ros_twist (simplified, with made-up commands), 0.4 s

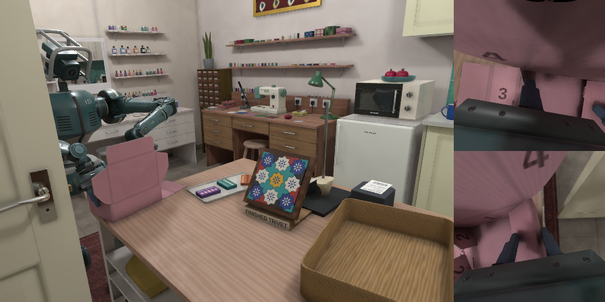R 496 -117 67, 48 13 -87, 5 -99 -12, 46. L 522 78 80, 39 -2 -92, -2 -100 1, 0. Base. Camera 1536 -593 557, -63 72 -29, 76 65 -4

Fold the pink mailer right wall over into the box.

right_twist: {linear: {x: -0.002, y: -0.003, z: -0.044}, angular: {x: -0.24, y: 0.03, z: 0.00}}
right_gripper: {position: 0.037}
left_twist: {linear: {x: -0.025, y: 0.010, z: 0.037}, angular: {x: 0.22, y: 0.21, z: -1.10}}
left_gripper: {position: 0.052}
cmd_vel: {linear: {x: 0.000, y: 0.000}, angular: {z: 0.000}}
